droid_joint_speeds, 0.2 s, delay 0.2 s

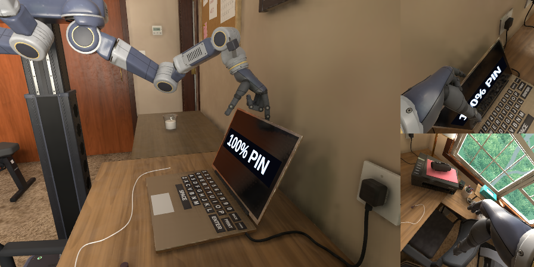R joints -72 91 45 77 -78 -97 0, 490 77 466, 0 0 -100, 100 0 0, 96, tips 15 -12 123, 21 106 124, 4 106 125, -13 107 122, -28 104 102. L joints -87 -64 127 70 46 -84 34, 354 684 236, 12 -26 -96, -35 -91 21, 72, tips 15 12 123, 15 -105 123, 6 -44 74, -10 -40 66, -22 -39 60. Torso joints 615. Camera 1009 409 403, -94 19 -30, 20 98 -2

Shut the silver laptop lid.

[0.00, 0.00, 0.00, 0.01, 0.00, 0.00, -0.01, 0.00, 0.000, 0.000, 0.000, 0.000, 0.000, 0.000, 0.000, 0.000, 0.000, 0.000, 0.000, 0.000, 0.000, 0.000, 0.000, 0.07, 0.09, -0.06, 0.33, -0.04, -0.13, 0.20, 0.25, 0.000, 0.000, 0.000, 0.000, 0.000, 0.000, 0.000, 0.000, 0.000, 0.000, 0.000, 0.000, 0.000, 0.000, 0.000, 0.000]
